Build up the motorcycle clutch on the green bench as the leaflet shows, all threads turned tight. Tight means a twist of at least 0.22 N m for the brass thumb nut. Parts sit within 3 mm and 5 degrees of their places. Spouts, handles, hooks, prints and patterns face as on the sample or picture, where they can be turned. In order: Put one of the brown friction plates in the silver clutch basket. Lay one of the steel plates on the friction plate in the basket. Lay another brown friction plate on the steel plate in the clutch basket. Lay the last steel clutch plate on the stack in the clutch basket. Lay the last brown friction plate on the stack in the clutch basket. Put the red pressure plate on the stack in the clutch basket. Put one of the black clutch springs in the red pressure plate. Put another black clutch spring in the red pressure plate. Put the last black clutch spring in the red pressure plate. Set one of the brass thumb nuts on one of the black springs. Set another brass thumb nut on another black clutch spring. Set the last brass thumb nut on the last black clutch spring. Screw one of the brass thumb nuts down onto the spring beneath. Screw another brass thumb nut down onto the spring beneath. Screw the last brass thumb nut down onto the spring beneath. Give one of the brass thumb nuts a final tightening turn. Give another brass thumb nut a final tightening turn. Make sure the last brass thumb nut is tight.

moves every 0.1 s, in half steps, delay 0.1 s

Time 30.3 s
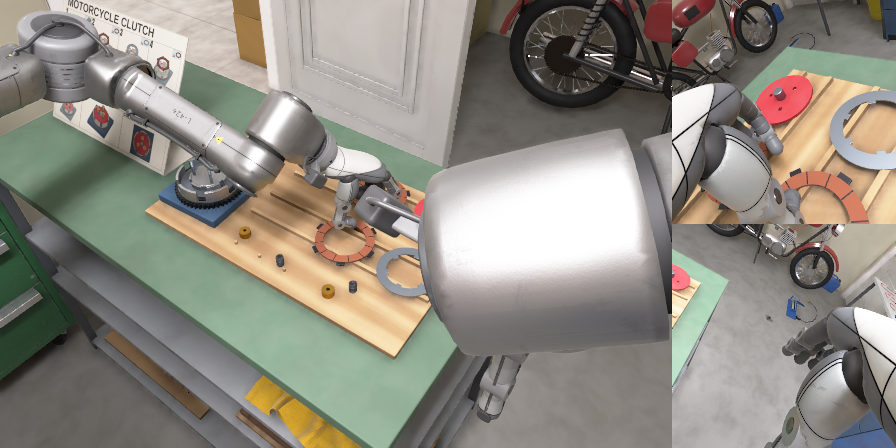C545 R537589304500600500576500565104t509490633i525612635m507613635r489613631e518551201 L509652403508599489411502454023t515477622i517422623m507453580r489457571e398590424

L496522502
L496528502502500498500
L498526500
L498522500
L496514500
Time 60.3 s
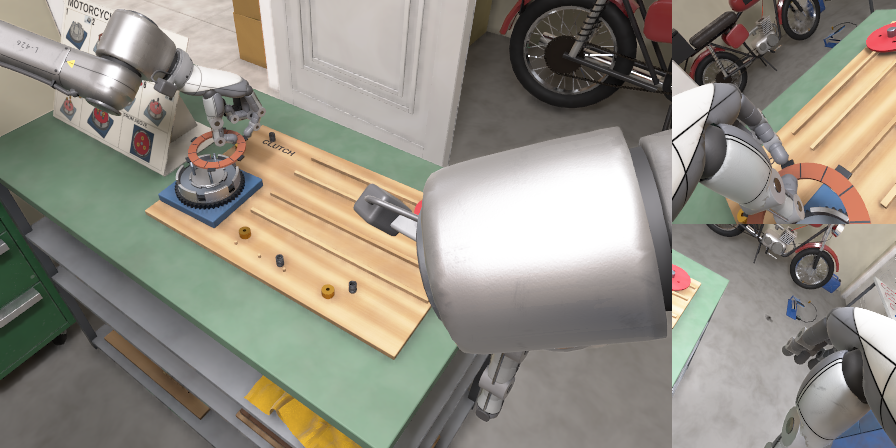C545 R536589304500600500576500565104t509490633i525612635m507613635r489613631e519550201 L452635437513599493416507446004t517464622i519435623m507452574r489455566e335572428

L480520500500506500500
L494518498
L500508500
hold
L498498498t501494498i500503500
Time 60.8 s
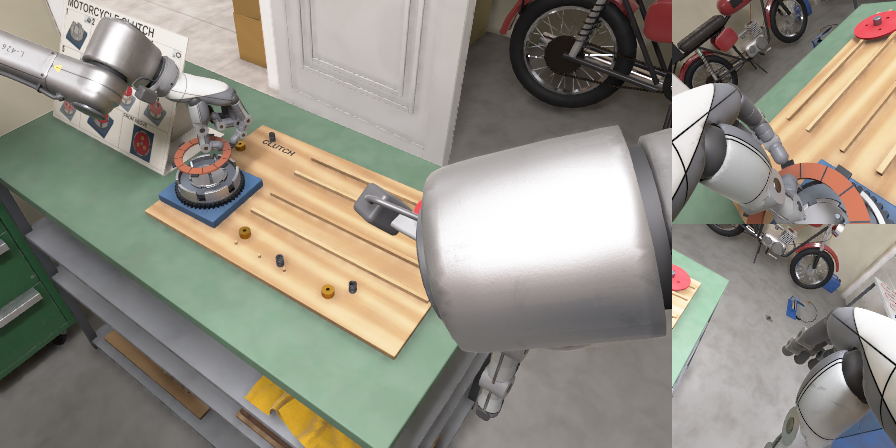C545 R537589304500600500576500565104t509490633i525612635m507613635r489613631e519550201 L449639438512599492414507449004t517464622i519435623m507452574r489455566e333572427

hold
hold
Li501505498
L500498498
hold
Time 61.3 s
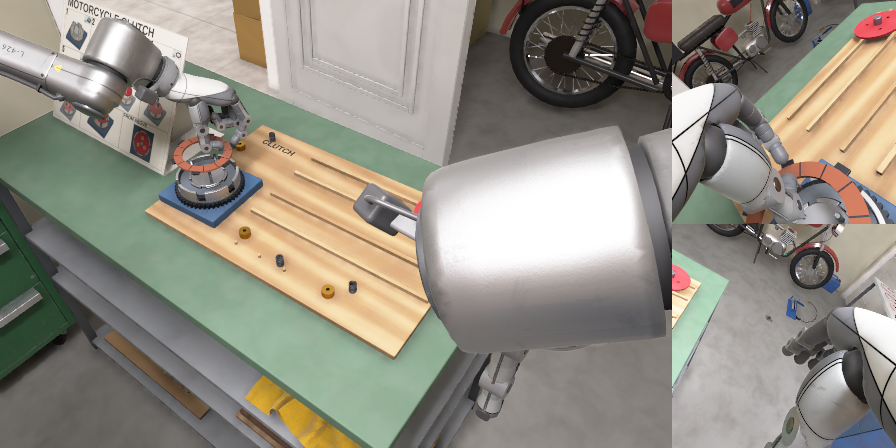C545 R536589304500600500576500565104t509490633i525612635m507613635r489613631e519550201 L449639437512599492414506449004t517463622i518434624m507452574r489455566e333573427

Lm500500499r500500499
Lm500500498r500500498
Lm500500497r500499497
hold
L498508498500498496500
L496518498498496490500
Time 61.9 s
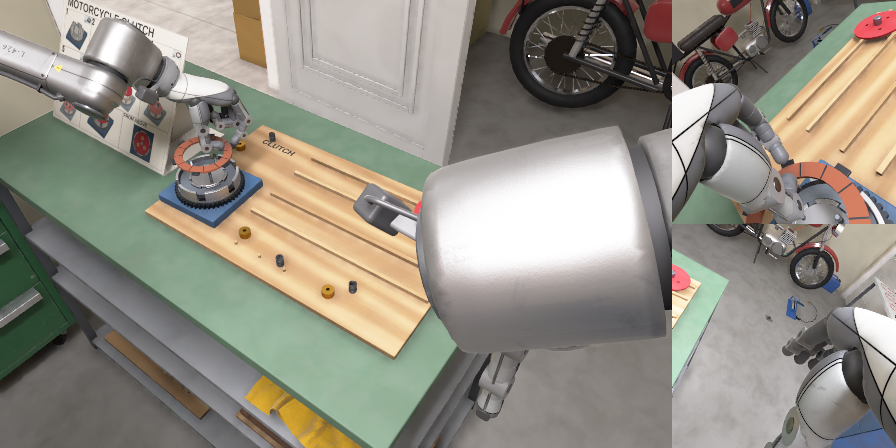C545 R536589304500600500576500565104t509490633i525612635m507613635r489613631e519550201 L449639437513599492414507449004t517463622i519434624m507452571r489454563e333573427

L494524498498498490500
L496528498500498492500
L498526496
L498520498
L498510500
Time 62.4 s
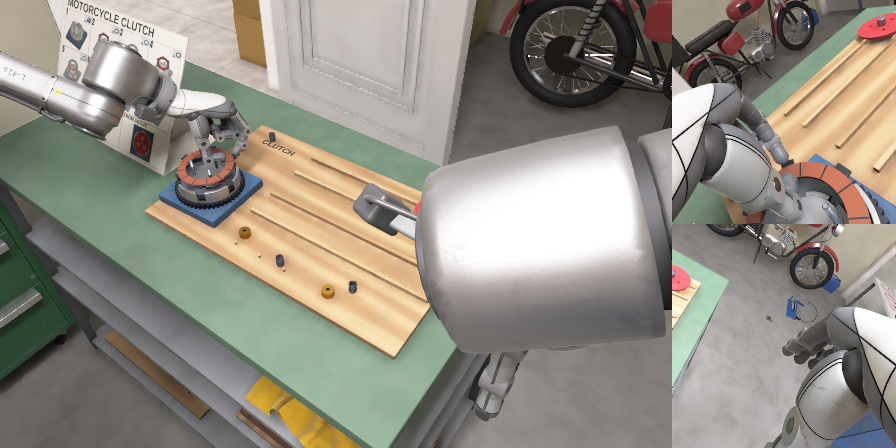C545 R536589304500600500576500565104t509490633i525612635m507613635r489613631e519550201 L449646437519598492416512447004t517463622i519434624m507452571r489454563e331579427

hold
hold
L498502498500500498500
L498504498500500496500
L498506500
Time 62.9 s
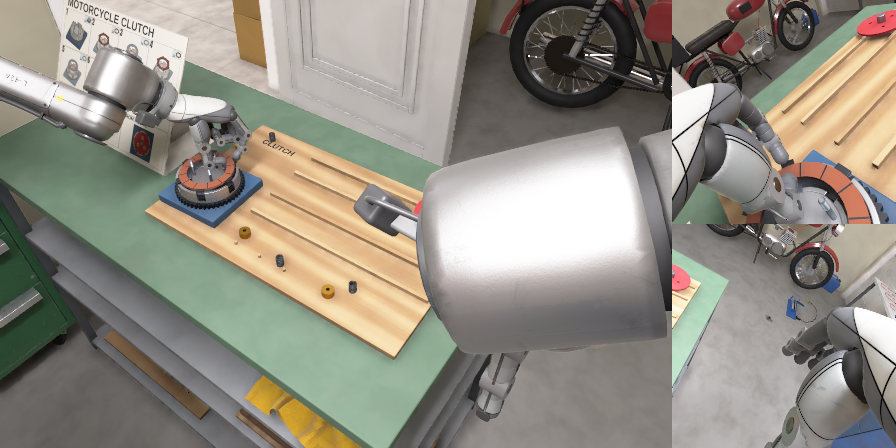C545 R537589304500600500576500565104t509490633i525612635m507613635r489613631e519550201 L449648437520598492416513447003t517463622i519434624m507452571r489454563e330580426

L498506500m500500501
L500506500
L500506498502502500500m500499500
L498504498
L498504500500500500500m500500499
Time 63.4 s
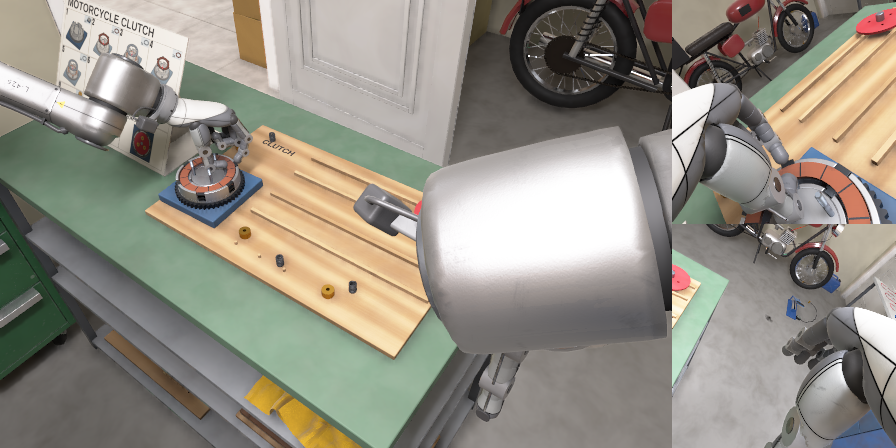C545 R536589304500600500576500565104t509490633i525612635m507613635r489613631e519550201 L449650437521598492416514448004t517463622i519434624m507452571r489454563e330582426

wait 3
Lt500497499i500503499
Lt500499500i500501500
Lt500501500i500499500
hold
L498500498t500502500i500498500
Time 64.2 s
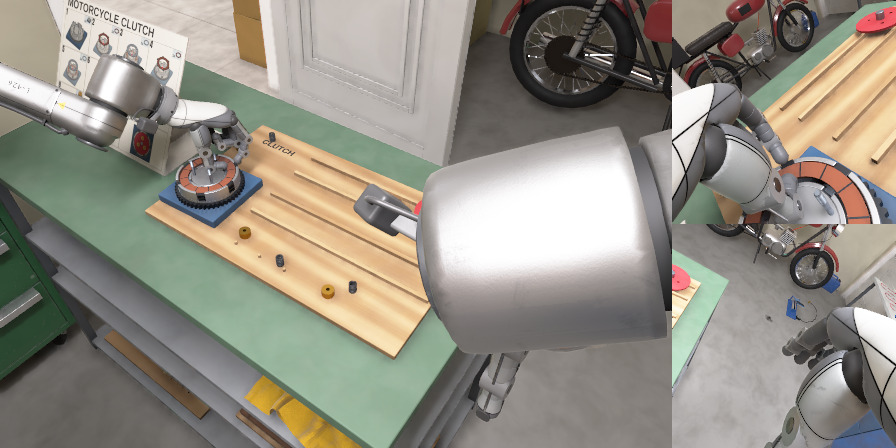C545 R536589304500600500576500565104t509490633i525612635m507613635r489613631e519550201 L449650437521598492416513447004t517464622i518434624m507452570r489454563e330582426

Lt500502500i500498500
Lt499506500i499494500m500500501
Lt498510500i499494500m500501505r500501504
Lt498511500m500500506r500501506
Lt499509500m500500506r500501506
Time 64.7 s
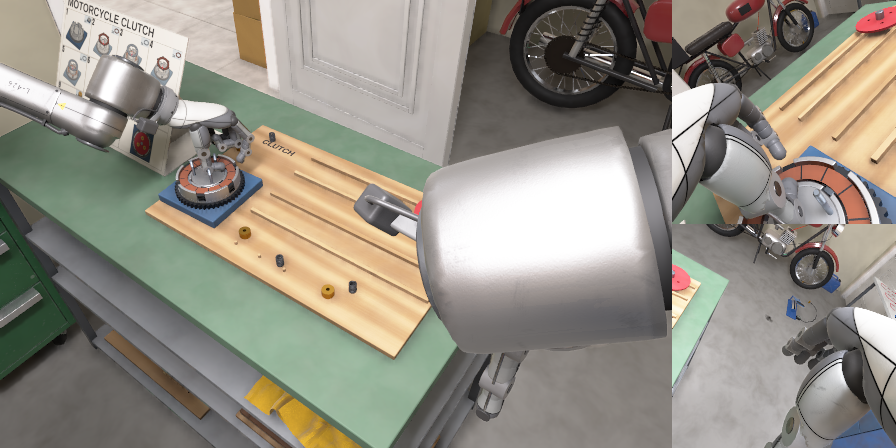C545 R537589304500600500576500565104t509490633i525612635m507613635r489613631e519550201 L449650437521598492416513447014t516470621i518427624m507453574r489455566e330582426

Lt499507501m500500505r500501505
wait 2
Lt499503501m500500501
Lt500502501
hold
Lt500501501
L498494500
L498482500t500501502
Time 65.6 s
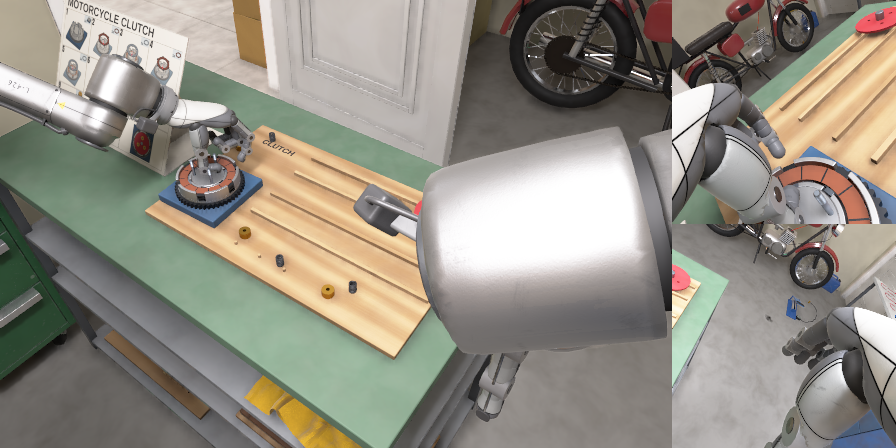C545 R536589304500600500576500565104t509490633i525612635m507613635r489613631e519550201 L449650437520598492416513447018t516474622i517427624m507453580r489456571e330582426

L500468498t500500501
L502454498t500499501
L506450496t500498500
L514454494t500497499e512472504
L522466494
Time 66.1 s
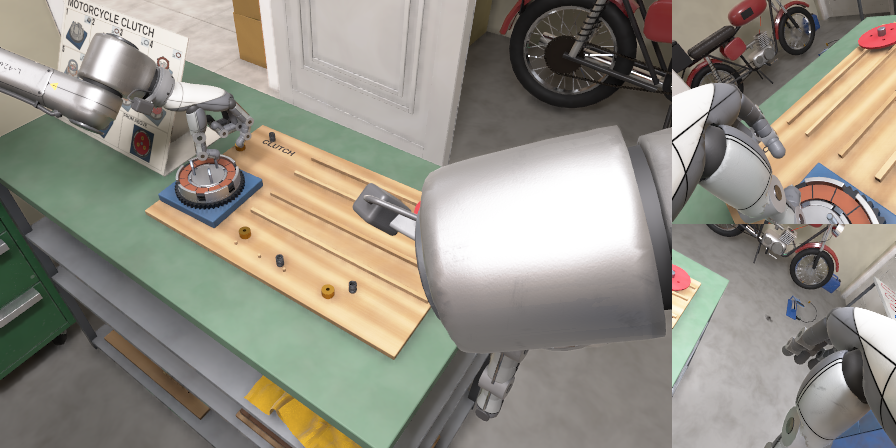C545 R536589304500600500576500565104t509490633i525612635m507613635r489613631e519550201 L450639437521597492416514447018t516473623i517427624m507453580r489456571e331575427

L526478492
L522488492
hold
hold
hold
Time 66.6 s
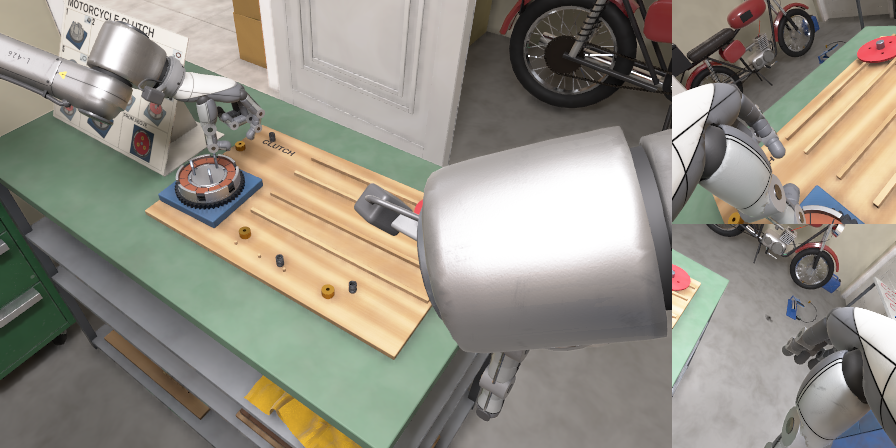C545 R536589304500600500576500565104t509490633i525612635m507613635r489613631e519551201 L455636436521598492416513447016t516472623i517427624m507453580r489456571e335575428

Lt500501500i500499501
Lt498507506i498490507
Lt496520512i498476512
Lt494532510i499471509
Lt495529504i501476503
Li501484499
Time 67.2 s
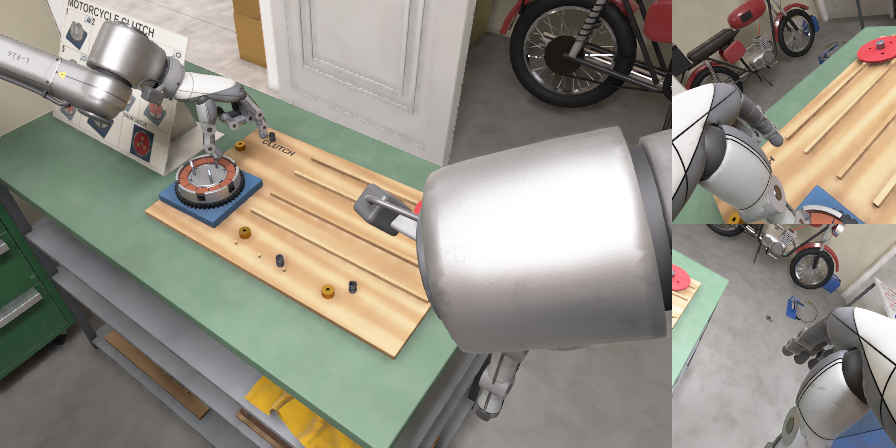C545 R536589304500600500576500565104t509490633i525612635m507613635r489613631e519551201 L455636436521598492416514447061t510501634i516396636m507453580r489456571e335575428

hold
Lt499504499
hold
L508498496t501494501i500503501
L522498492t502489501i500506501
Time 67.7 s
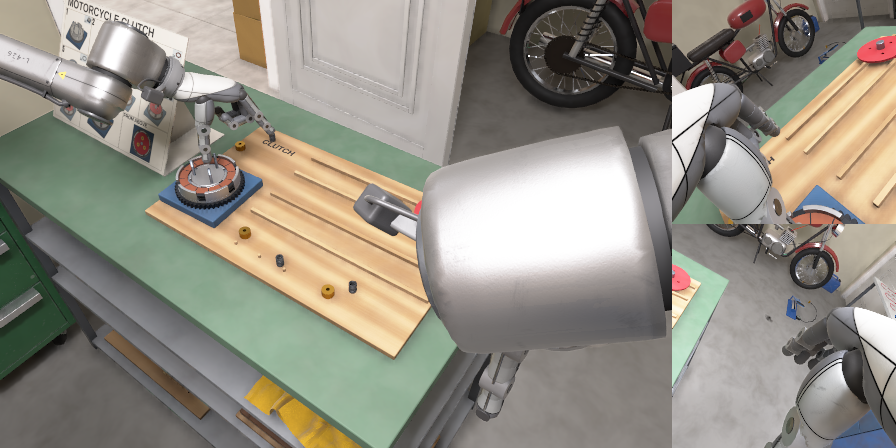C545 R536589304500600500576500565104t509490633i525612635m507613635r489613631e519551201 L455636435521598492416513447071t509509633i516390635m507453580r489456571e335575428

L540500489502498502500t502487501i500509501
L556500485502498504500t502489500i500510500
L572502479502500506500t502490500i500510499
L586502478502498506500t502490500i500510499
L599502474504498506500t502489500i500510500
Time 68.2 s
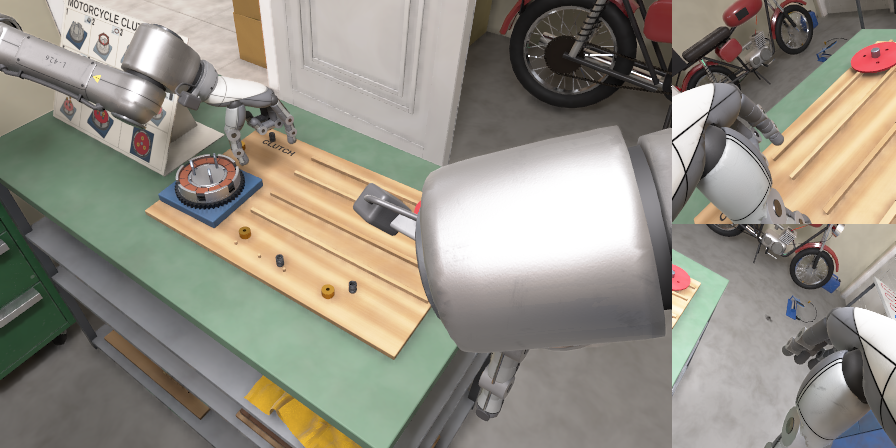C545 R536589304500600500576500565104t509490633i525612635m507613635r489613631e519551201 L472637431517598493416510447045t512490634i516406635m507453580r489456571e353581431

L609502470504498506500t502489500i500510500e626518500
L613502468504498506500t502490500i500510500e632510493
L615502470504498506500t501492500i500511500
L615504470504498508500t501493500i500511500
L615498470504498506500t501494500i500511500
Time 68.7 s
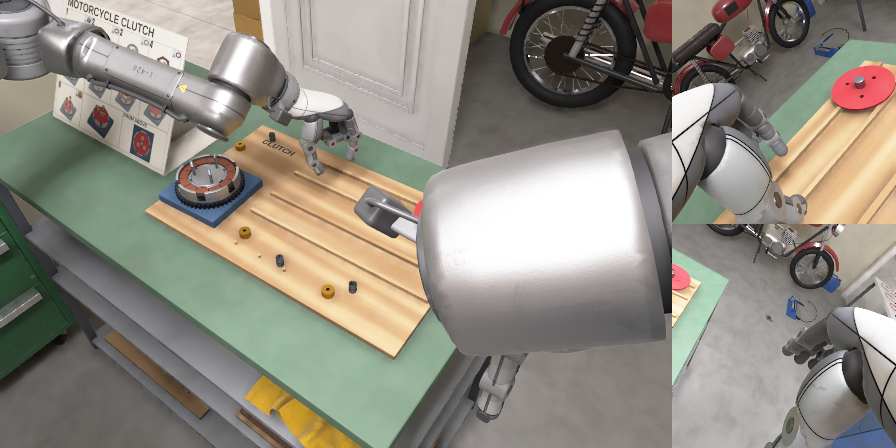C545 R537589304500600500576500565104t509490633i525612635m507613635r489613631e519551201 L503639424509599496416505446023t514476634i516422635m507453580r489456571e388584428

L609500470504498506500t501493500i500505500
L603502474504498504500t500498500i500505500e617502448
L594502476504498504500t501497500e603498444
L584502478504498504500i500503499
L574506481504498504500t501494499i501507498m500500498r500500498
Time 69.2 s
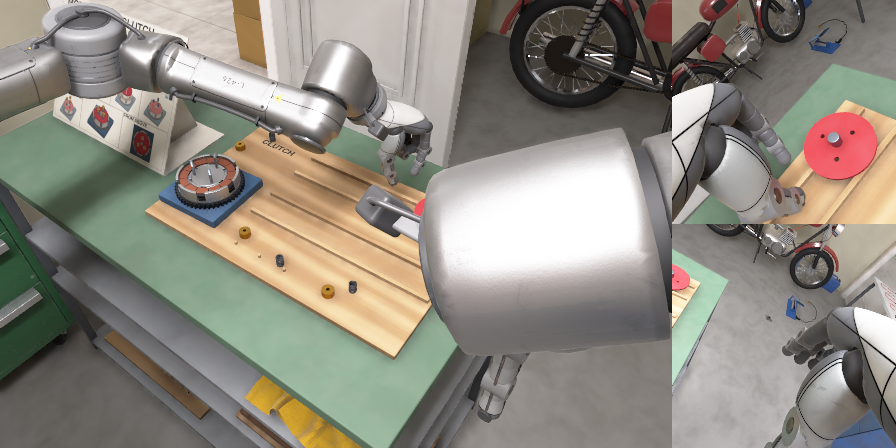C545 R537589304500600500576500565104t509490633i525612635m507613635r489613631e518551201 L530640416503600498417501444013t515470634i517429635m507453580r489456571e417584414

L564508485t500499500i499500500m500500501r500500501
L552516489504498500500t500498500i500501500m500500501r500500501
L538522491502498502500t500495499i500504499m500500499r500500499
L522526494t500501500i500499500m500500501r500501500
L506526500502500498500r500500501
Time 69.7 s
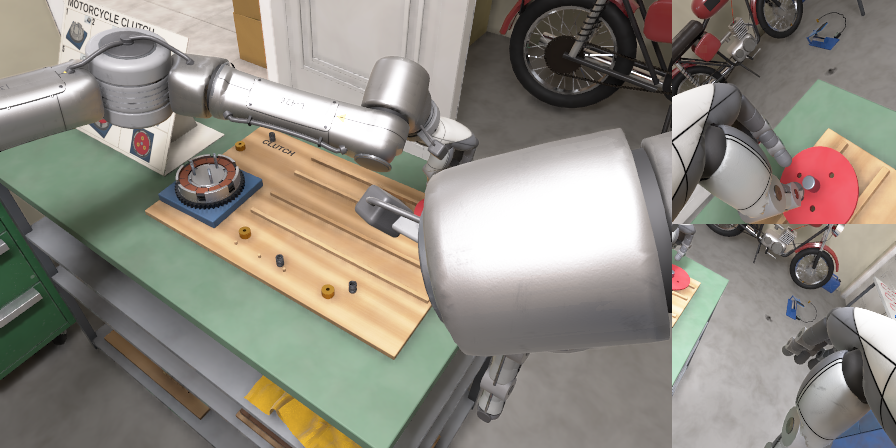C545 R537589304500600500576500565104t509490633i525612635m507613635r489613631e519551201 L543645413499600499417499444006t516465633i517434634m507453579r489456570e432587401

L498520502t499504501m500500501r500500501
hold
L496500500
hold
hold
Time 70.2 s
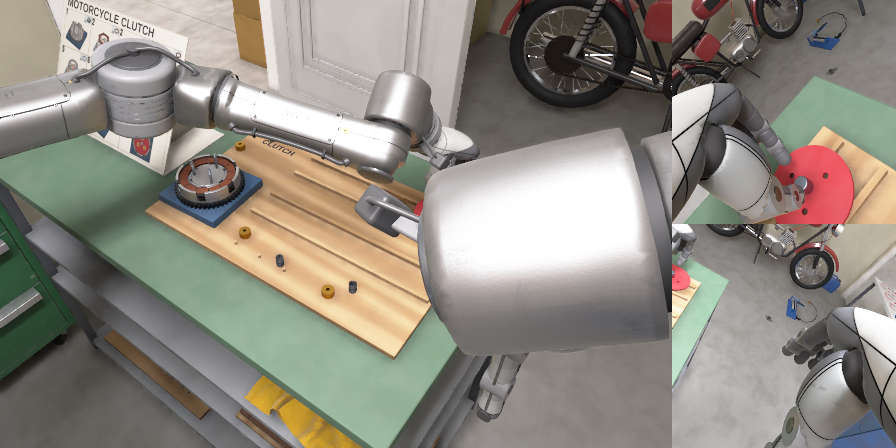C545 R537589304500600500576500565104t509490633i525612635m507613635r489613631e518551201 L543648413501600500417500444012t515469634i517430635m507453580r489456571e432589401

hold
hold
L494498502
hold
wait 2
L498508500
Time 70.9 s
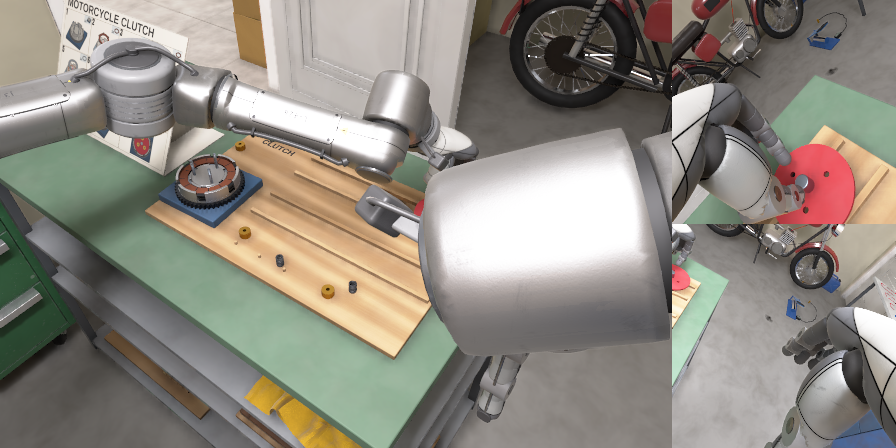C545 R537589304500600500576500565104t509490633i525612635m507613635r489613631e518551201 L543648413501600500417500444012t515469634i517430635m507453580r489456571e431589401

L498518500500500502500
L496524498
L496522498
L496518500
L498512500e508504490
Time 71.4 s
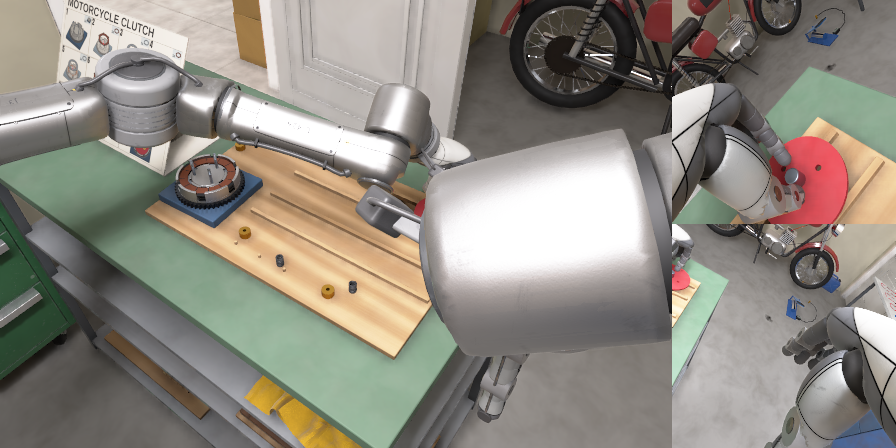C545 R537589304500600500576500565104t509490633i525612635m507613635r489613631e518551201 L543654413499600500417499444012t515469634i517430635m507453580r489456571e432592400

hold
hold
L496498500
Lt501496500i500501501
Lt501494500i500503501
Li500504500
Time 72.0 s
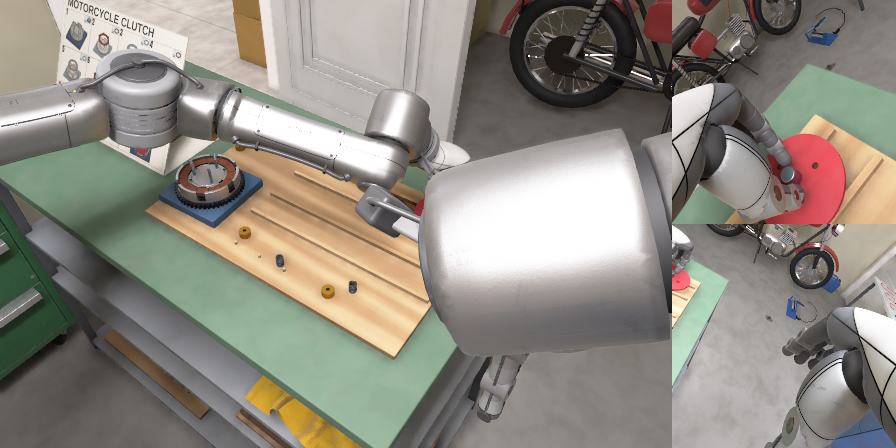C545 R537589304500600500576500565104t509490633i525612635m507613635r489613631e518551201 L543655413500600500417500444008t516466634i517431636m507453580r489456571e432592400

Lt501495500i501506500
Lt501496500i501506500
Lt500501500i500503500
Lt501493497i501507497m500500499r500500499
Lt502484494i502515494m500500497r500500497
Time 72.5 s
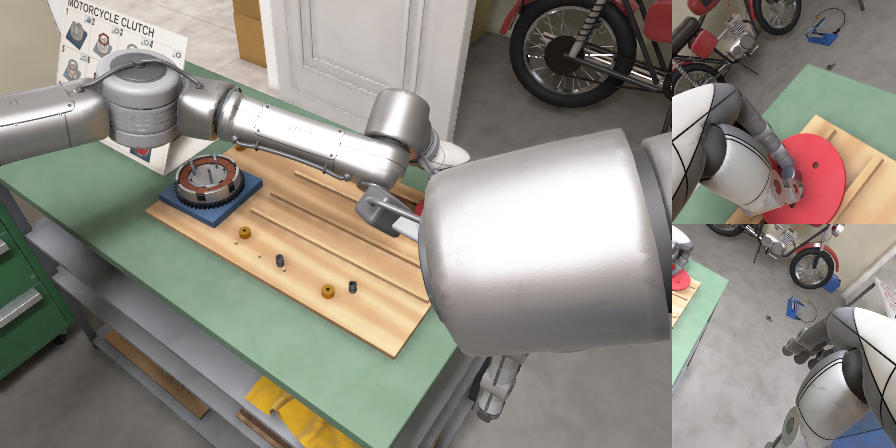C545 R537589304500600500576500565104t509490633i525612635m507613635r489613631e518551201 L543655413500600500417500444004t516465634i517436636m507453580r489456571e432592400

Lt502477492i503519492m500500496
Lt502479492r500500497
Lt502479493m500500497r500500497
Lt502480493i504519492m500500497r500500497
Lt502480493m500500497r500500497
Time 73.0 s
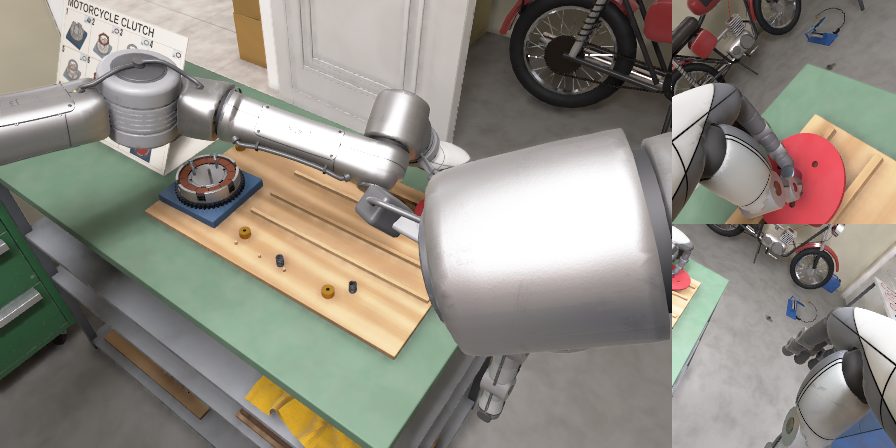C545 R537589304500600500576500565104t509490633i525612635m507613635r489613631e518551201 L543655413500600500417500444001t516462634i517436635m507453575r489456566e432592400

Lt502480493m500500497r500499497
Lt502480493m500500497r500499497
L496490500t502480493i501519492m500500497r500499497
L496478500t502480493m500500497
L492464500t502480493m500499497r500499498
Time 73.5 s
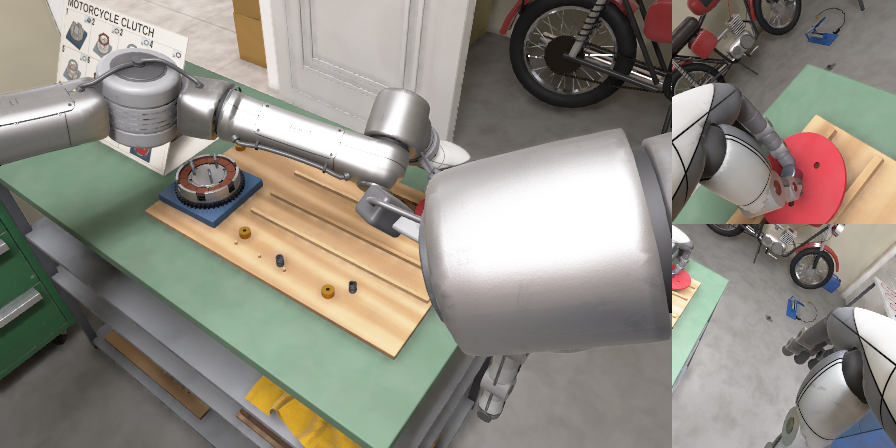C545 R537589304500600500576500565104t509490633i525612635m507613635r489613631e518551201 L543653413500600500417500444001t516462634i518436635m507453570r489455562e432591400

L484452502500502500500t502480492
L464450505t503480493r500498499
L436456511500502500500t503480493m500499499
L410466516498504500500t503480493e419478568
L392474520498504500500t503480493e407480570
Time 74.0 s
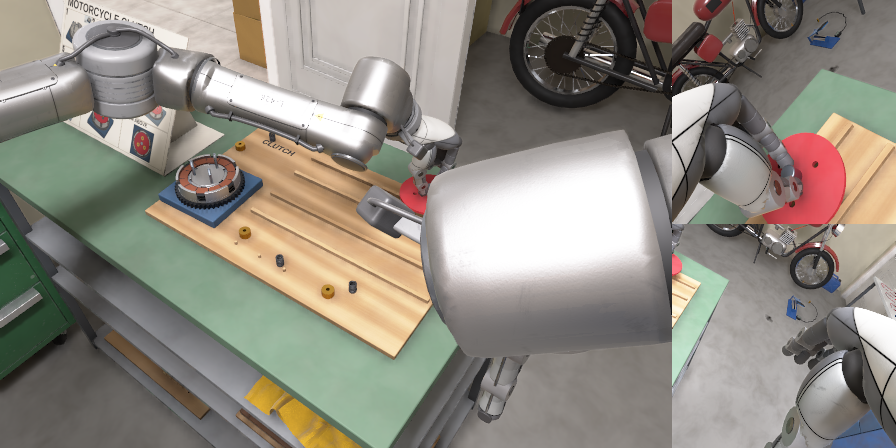C545 R537589304500600500576500565104t509490633i525612635m507613635r489613631e518551201 L531642415500600501416501445002t516462634i517436635m507451568r489453560e419585413

L384480520498504502500t503480493e397482564
Re502498504 L382482520498504502500t503480493e397484556
L380484520498504502500t503480493e395484548
L380482520498504502500t503480493
L378486520498504502500t503480493
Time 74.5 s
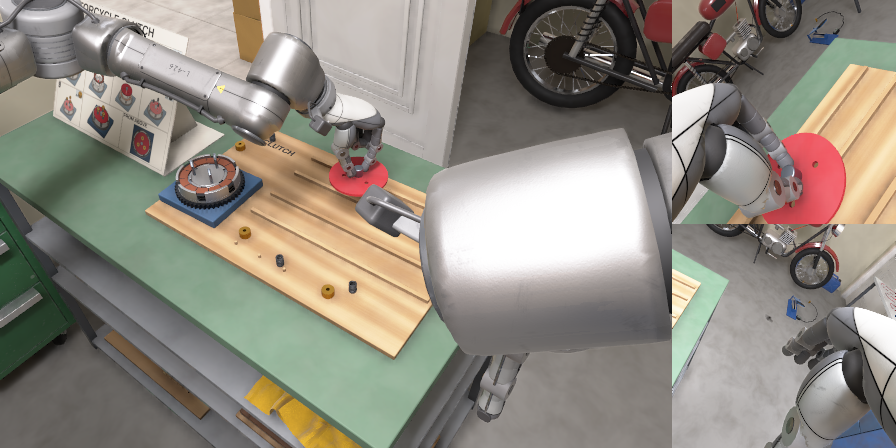C545 R537589304500600500576500566104t509490633i525612635m507613635r489613631e518551201 L500637421501600501414501448002t516462634i517436635m507451568r489453560e390580428

L380484522498504502500t503480493
L380484522498504502500t503480493
L380484520500504502500t503480493e386468508
L386484518500504502500t503480493
L394484518498504502500t503480493
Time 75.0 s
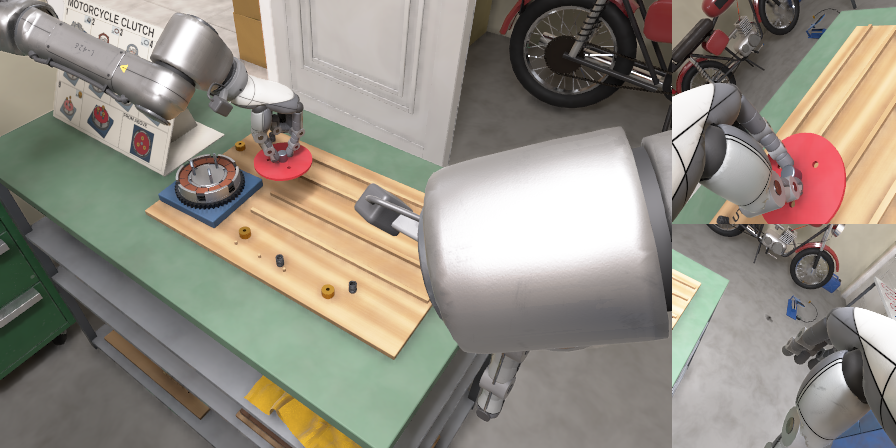C545 R537589304500600500576500565104t509490633i525612635m507613635r489613631e518550200 L468633427501600501413501451002t516462634i517436635m507451568r489453560e358573432

L402490516498504502500t503480493
L412488514t503480493
L420492512498502502500t503480493
L428496513498502502500t503480493
L442502509t503480493
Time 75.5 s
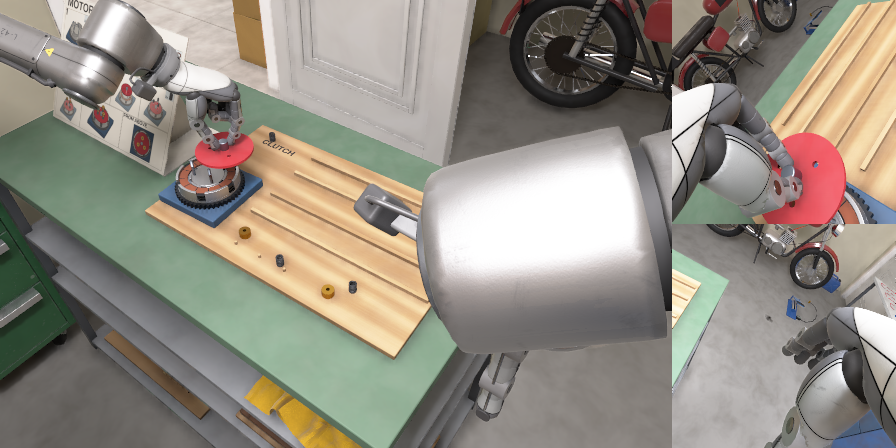C545 R536589304500600500576500565104t509490633i525612635m507613635r489613631e518550201 L445631431500600500411500454002t516462634i517436635m507451568r489453560e334566427

L456512505500502500500t503480493
L470518505t503480493
L486522502t503480493
L496516500t503480493
L500508498t503480493
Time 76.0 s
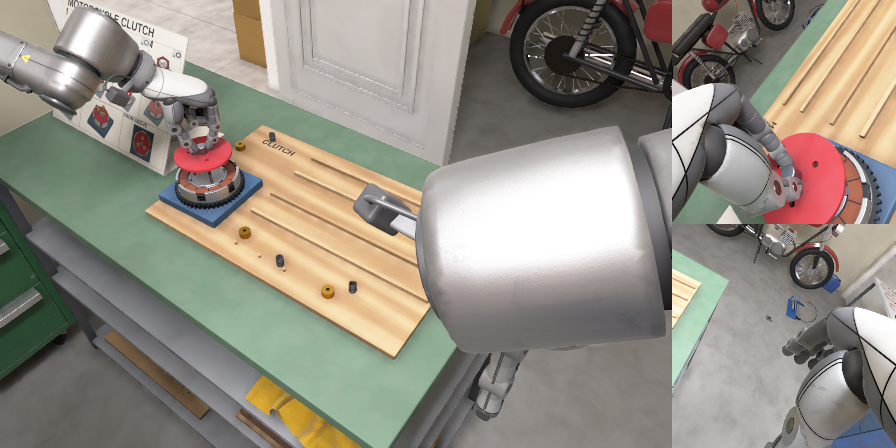C545 R536589304500600500576500565104t509490633i525612635m507613635r489613631e518550201 L439636432500600500411500454002t516462634i517436635m507451568r489453560e329567425

Lt503480493
Lt503480493
L498496498t503480493
Lt503480493
hold
L502496498
hold
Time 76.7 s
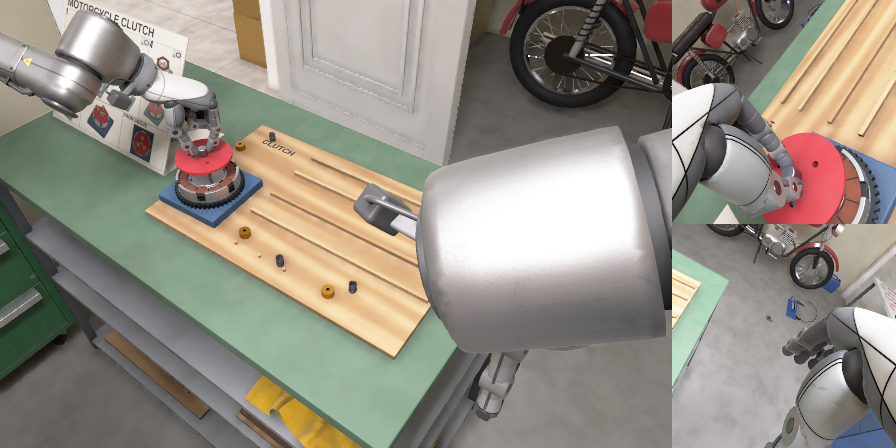C545 R536589304500600500576500565104t509490633i525612635m507613635r489613631e518550201 L439636432500600500411500454002t516462634i517436635m507451568r489453560e329567425

hold
L498498498
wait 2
L496502498496502500500
L494506498492502498500
L494506500492500498500
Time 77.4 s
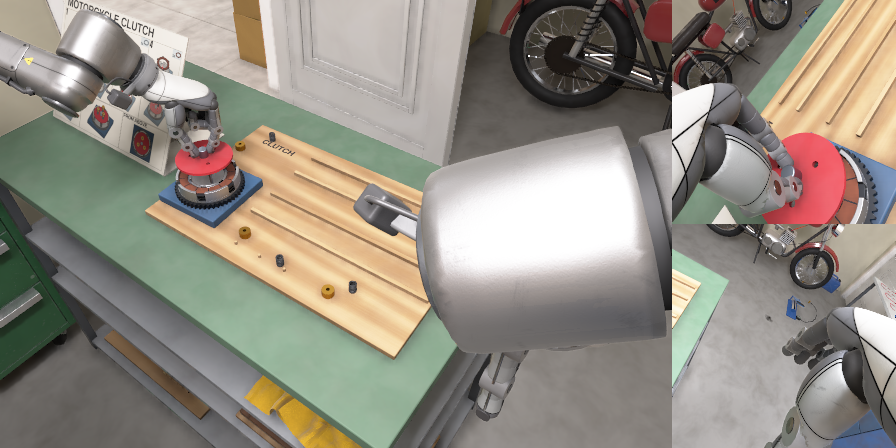C545 R537589304500600500576500565104t509490633i525612635m507613635r489613631e518550201 L439637431500600497411499455002t516462634i517436635m507451568r489453560e328567425

L496506500
L498506498
L500506498
L500504498
L498504498
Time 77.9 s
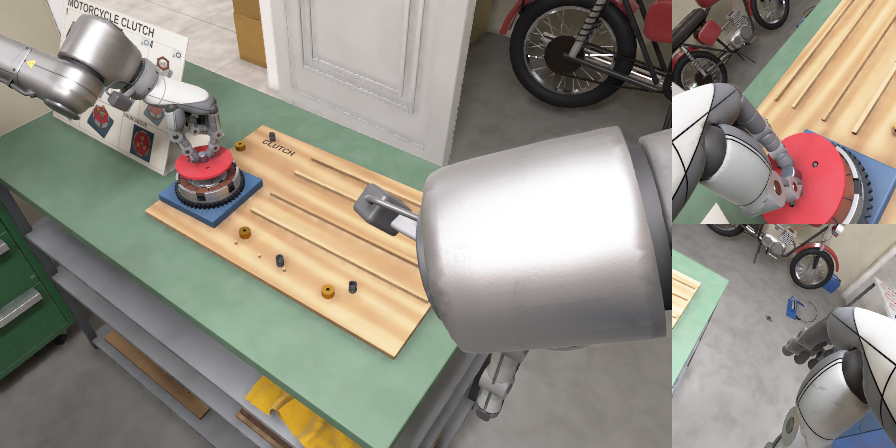C545 R537589304500600500576500565104t509490633i525612635m507613635r489613631e518550201 L439639432501600495411499455002t516462634i517436635m507451568r489453560e328568425

L498502498
hold
hold
L498492500
L498486500
L498482498
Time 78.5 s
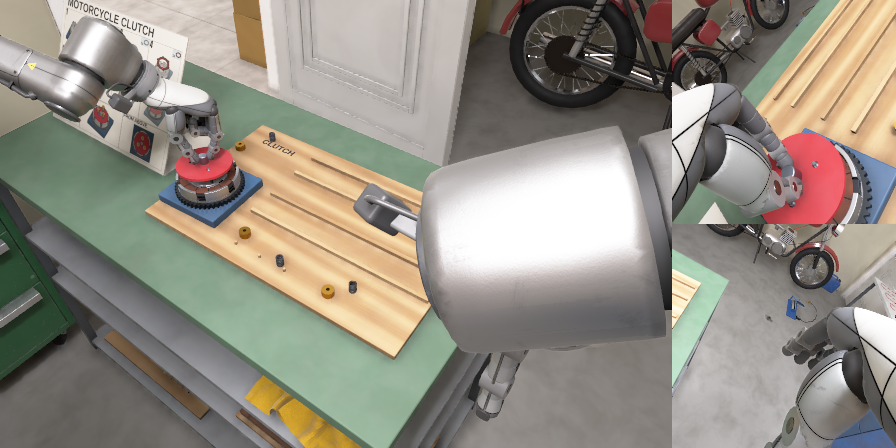C545 R536589304500600500576500565104t509490633i525612635m507613635r489613631e518550201 L439639432501600495411499455002t516462634i517436635m507451568r489453560e328567425

L500484498
L500490498
hold
hold
L498498498506500500500
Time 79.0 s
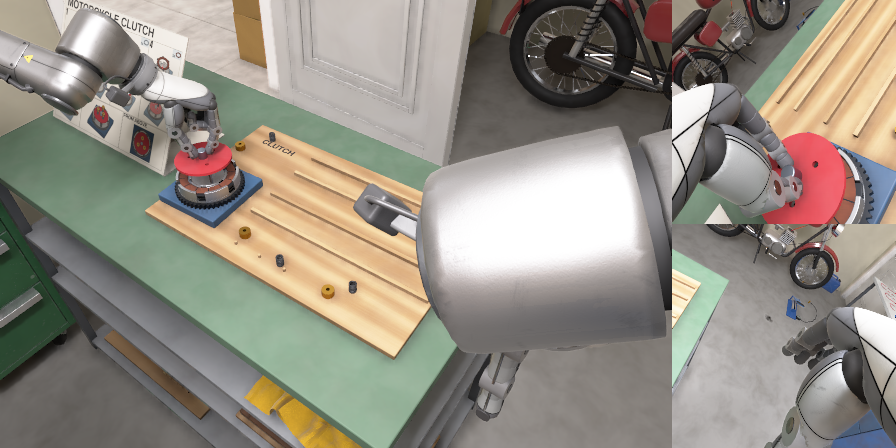C545 R536589304500600500576500565104t509490633i525612635m507613635r489613631e518550201 L439637431501600495411499455002t516462634i517436635m507451568r489453560e328567425

L500500498510500502500
L500502496508500500500
L500504498
L498506498
L498506498e504498502
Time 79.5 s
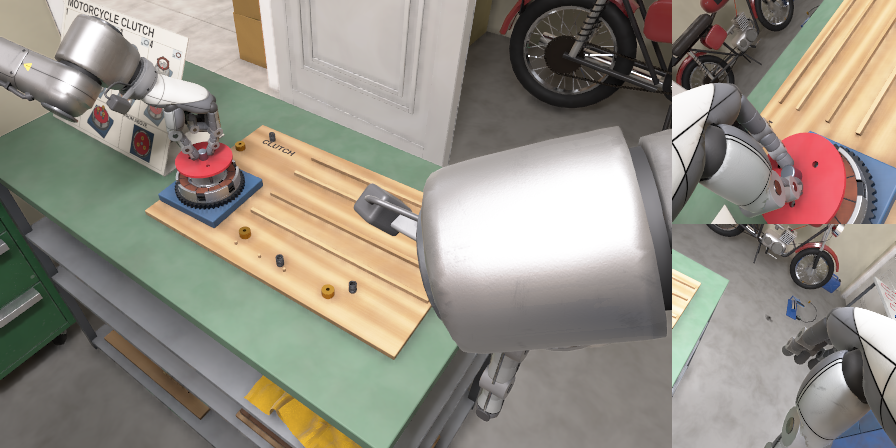C545 R536589304500600500576500565104t509490633i525612635m507613635r489613631e518550201 L439638432501600500411501455002t516462634i517436635m507451568r489453560e328568425

L498506498
L498504498
hold
hold
L500498500
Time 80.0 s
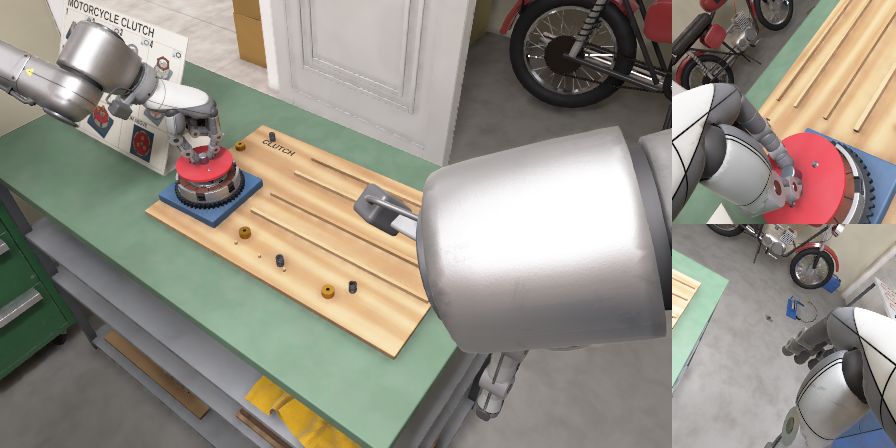C545 R536589304500600500576500565104t509490633i525612635m507613635r489613631e518550201 L439639431501600500411501455002t516462634i517436635m507451568r489453560e329568425

hold
hold
L498506498
L498514498
L498520498
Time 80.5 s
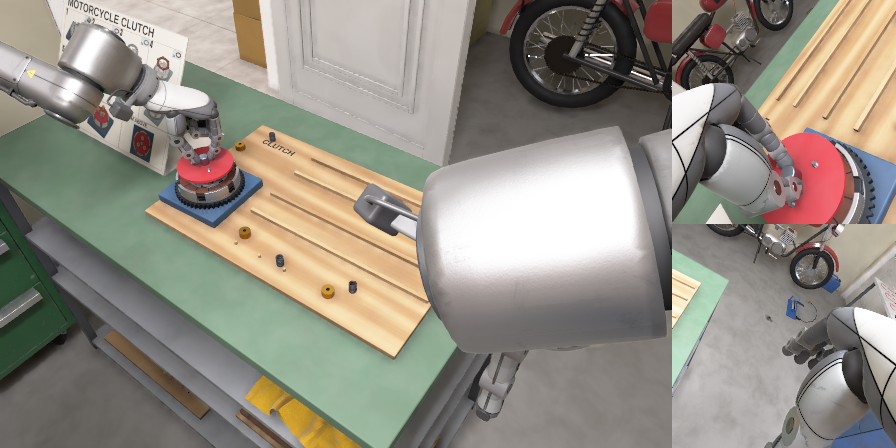C545 R536589304500600500576500565104t509490633i525612635m507613635r489613631e518550201 L439641431501600500411501455002t516462634i517436635m507451568r489453560e329569425

L500520498
L500516498
L498512500
hold
hold
